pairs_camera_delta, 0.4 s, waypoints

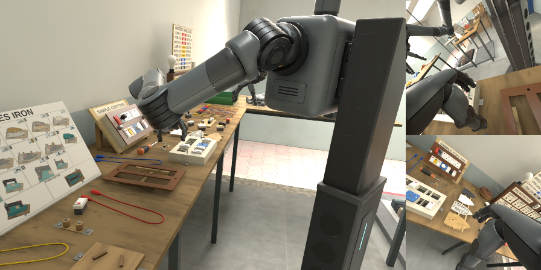R 214 -175 1372, -5 96 29, -88 -17 44, 96, tips 17 -13 122, 29 106 123, 6 107 125, -18 107 121. L -123 11 1049, 0 95 31, -97 7 -23, 71, tips 17 -3 124, 28 -91 125, 6 -91 125, -13 -40 67. Base. Camera 463, 6 -95 -30

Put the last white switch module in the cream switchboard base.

R: position x=+0 y=+0 z=+0 thumb thumb_x=+0 thumb_y=+0 thumb_z=+0 index index_x=+0 index_y=+0 index_z=+0 middle middle_x=+0 middle_y=+0 middle_z=+0 ring ring_x=+0 ring_y=+0 ring_z=+0 | L: position x=-107 y=+23 z=-91 rotation rx=+0.7 ry=-26.9 rz=-7.1 grip=+1 thumb thumb_x=+0 thumb_y=+0 thumb_z=+0 index index_x=+0 index_y=+0 index_z=+0 middle middle_x=+0 middle_y=+0 middle_z=+0 ring ring_x=+0 ring_y=+0 ring_z=-1 | base forward=+0 left=+0 turn_left=+0.0
